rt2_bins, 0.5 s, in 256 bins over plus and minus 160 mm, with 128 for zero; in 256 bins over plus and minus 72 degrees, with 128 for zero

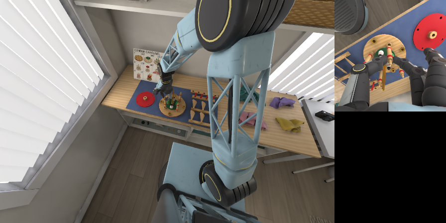R 525 382 199, 3 4 -100, 50 86 5, 10, tips 0 -18 175, 30 95 176, 0 15 178, -30 95 176. Base. Camera 5 222 899, 49 13 -86, 26 -96 0

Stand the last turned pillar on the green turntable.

0 128 130 111 128 128 129 255 128 128 128 128 128 128 128 128 128 128 128 128 128 128 128
